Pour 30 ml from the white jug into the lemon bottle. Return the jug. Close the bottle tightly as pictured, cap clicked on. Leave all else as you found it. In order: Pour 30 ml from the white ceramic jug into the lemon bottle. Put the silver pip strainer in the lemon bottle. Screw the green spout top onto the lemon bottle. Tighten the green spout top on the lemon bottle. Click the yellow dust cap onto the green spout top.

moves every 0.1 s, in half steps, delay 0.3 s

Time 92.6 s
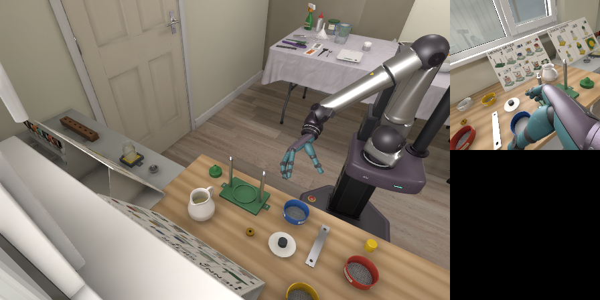C541 R566656400514559420402496480096t515488623i521606624m504606625r487607622l472604602e653573445

hold
R500496500
R500490500e500490500
R500478500e500478500
R502466500e498464500
R502454502e498452500
R502444502e502444500
R500432502e508442504
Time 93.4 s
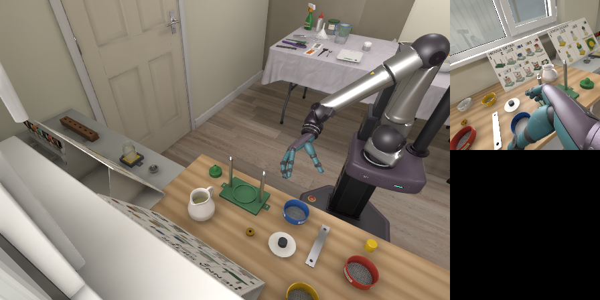C541 R566655400514559420402496480096t515488623i521606624m504606625r487607622l472604602e653572446

R500430500e508442504
R500434500e506442502
R500440500e502442500
R500442500e500444500
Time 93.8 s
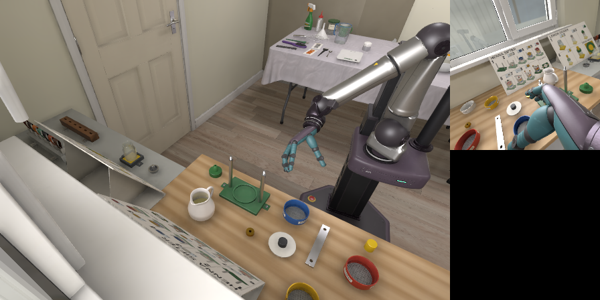C541 R566646400514559420402496480096t515488623i521606624m504606625r487607622l472604602e653564446

R500442500e502444500
R500444502e500444500
R500444502e498444500
R500444502e500444500
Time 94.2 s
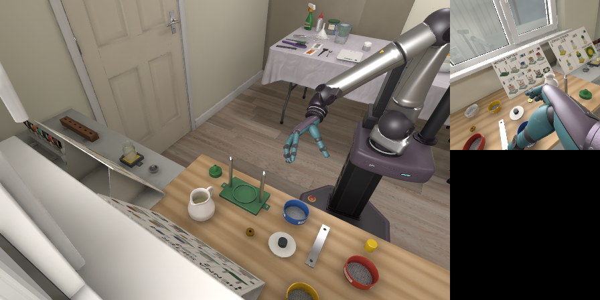C541 R566636400514559420402496480096t515488623i521606624m504606625r487607622l472604602e654555446

R500444500e500444500
R502442500e502444500
R502444500e500444500
R502444500e500444500
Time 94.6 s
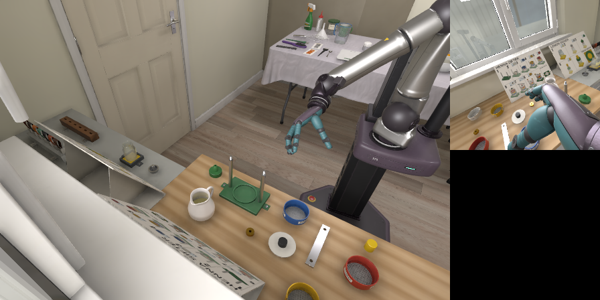C541 R566628400514559420402496480096t515488623i521606624m504606625r487607622l472604602e654546446

R500444500e500444500
R500444502e500444500
R500444502e498444500
R500444502e498444500
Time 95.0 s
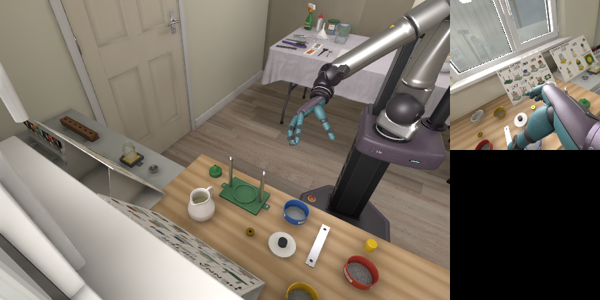C541 R566618400514559420402496480096t515488623i521606624m504606625r487607622l472604602e654537446

R500444500e498444500
R500444500e500444500
R500444500e500444500
R502446500e498444498
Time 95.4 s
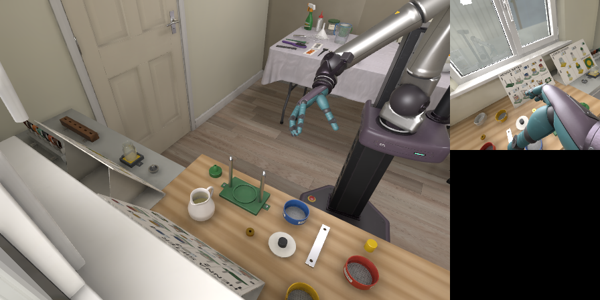C541 R566611400514559420402496480096t515488623i521606624m504606625r487607622l472604602e654529446

R502452500e492444496
R502464500e490452494
R500476502e492466496
R500488502
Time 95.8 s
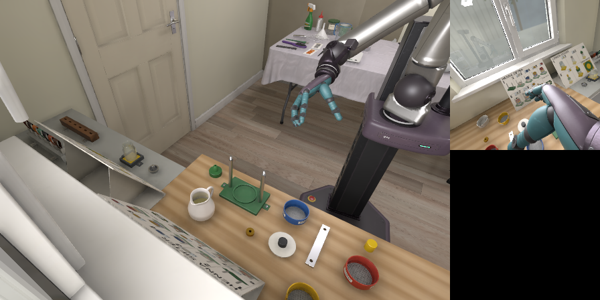C541 R566601400514559420402496480096t515488623i521606624m504606625r487607622l472604602e654520446

hold
hold
hold
B500499500
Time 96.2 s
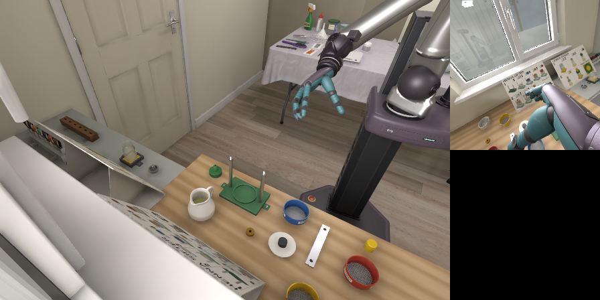C541 R566596400514559420402496480096t515488623i521606624m504606625r487607622l472604602e653513445

B500494500
B500487500
B500478500
B500471500
B500464500
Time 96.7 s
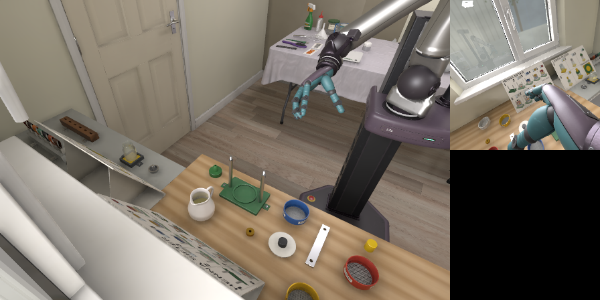C541 R565596401514559420402496480096t515488623i521606624m504606625r487607622l472604602e652513446

B500457500
B500451500
B500445501
B500440501
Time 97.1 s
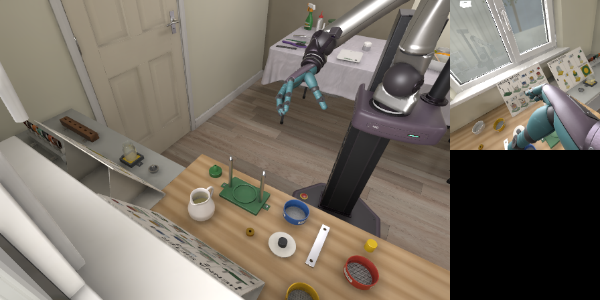C541 R553596406514559420402496480096t515488623i521606624m504606625r487607622l472604602e642513451

B500436500
B500433500
B500429500
B500427500
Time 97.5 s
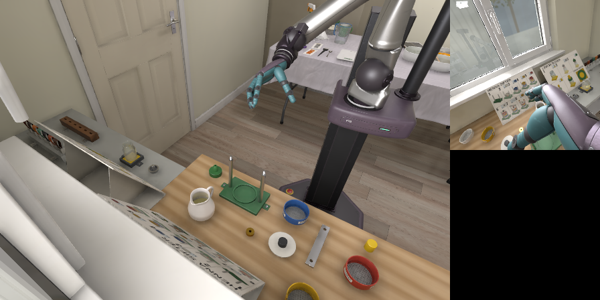C541 R532596416514559420402496480096t515488623i521606624m504606625r487607622l472604602e621513460

B500425500
B500425501
B500425501
B500426500
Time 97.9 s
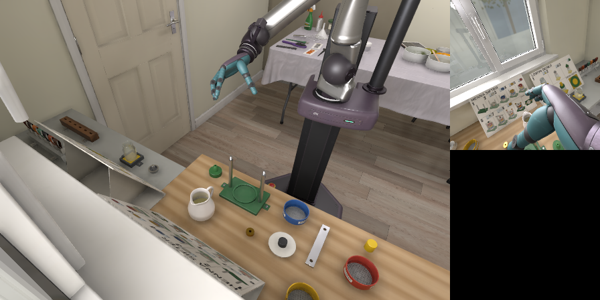C541 R505596428514559420402496480096t515488623i521606624m504606625r487607622l472604602e595513472

B500428500
B500431500
B500434500
B500438500
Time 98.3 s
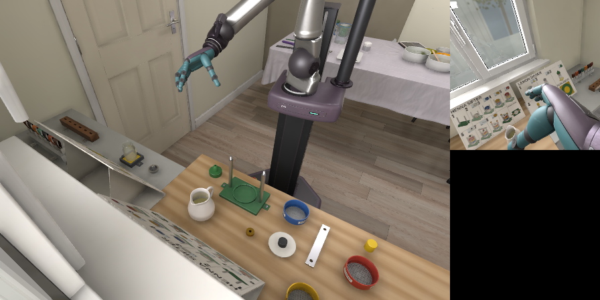C541 R476596441514559420402496480096t515488623i521606624m504606625r487607622l472604602e566513485

B500443500
B500449500
B501454501
B501461501
